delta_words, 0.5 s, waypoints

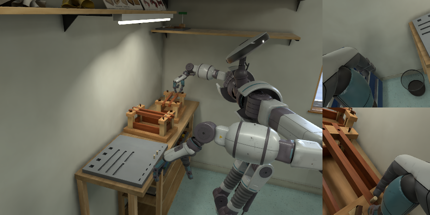R 181 726 2281, -4 100 -2, -97 -5 -24, 10, tips 21 36 153, 23 78 155, 8 55 90. L 69 654 863, 0 100 0, 100 0 2, 119, tips 22 14 152, 30 -130 154, 6 -130 154. Base. Camera 920, 1 37 93, 100 -2 0

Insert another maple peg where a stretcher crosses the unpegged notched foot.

R left 19 up 36 near 59 tipleft 1 open 1t500501500i500502500m500500502 L right 0 B500500500
